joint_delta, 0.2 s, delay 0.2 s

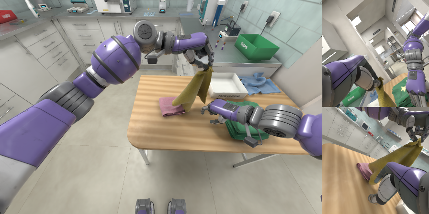R joints 51 83 -52 132 43 -25 24, 423 -209 906, 26 11 -96, 72 64 27, 23, tips 15 20 124, 15 74 126, 7 43 74, -10 40 66. L joints 91 15 -55 82 113 -50 -48, 509 -160 1107, -3 -67 -74, 2 74 -67, 0, tips 17 -41 123, 16 -57 125, 6 -45 63, -11 -43 56. Torso joints 433. Base. Head 0 52. Camera 161 0 1309, 62 0 -78, 0 -100 0

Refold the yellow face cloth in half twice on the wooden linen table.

R478530507474499561569501t500500500i500499500m499500499r500500500 Lt500485494i503518493m500501500r500500500 B500500500
